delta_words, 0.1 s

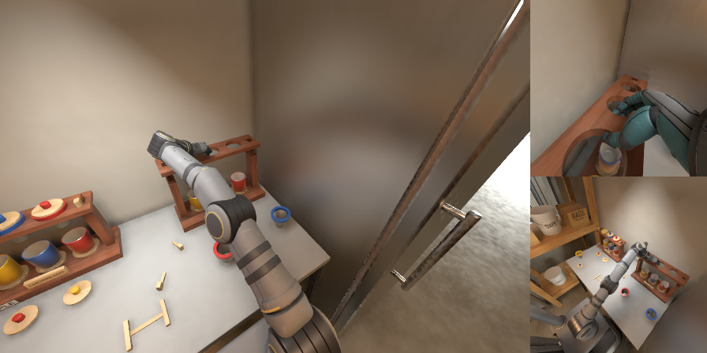R -254 429 668, -25 82 52, 84 -9 54, 29, tips 13 17 105, 20 59 106, 6 58 106. Base. Camera 710, 0 62 78, 100 0 0

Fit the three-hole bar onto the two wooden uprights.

R right 1 down 2 near 1 tipaway 1 cw 1 tipright 1 close 15t501521495i499488497m500490496 B500500500
